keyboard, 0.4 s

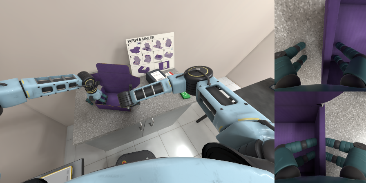R -40 546 345, 6 85 52, 99 -1 -10, 9, tips 19 -12 106, 19 13 106, -19 13 105, -19 -17 109. L -266 550 332, -4 100 1, 100 4 -8, 69, tips 19 43 127, 19 -42 127, -19 -42 127, -19 43 127. Base. Camera 565, 0 79 61, 100 0 0

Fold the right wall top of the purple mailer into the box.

R> r2 x9 thumb 0 8 1 index 0 -2 1 middle 0 -1 2 ring 0 0 2 L> d1 thumb 0 -1 1 ring 0 -1 1
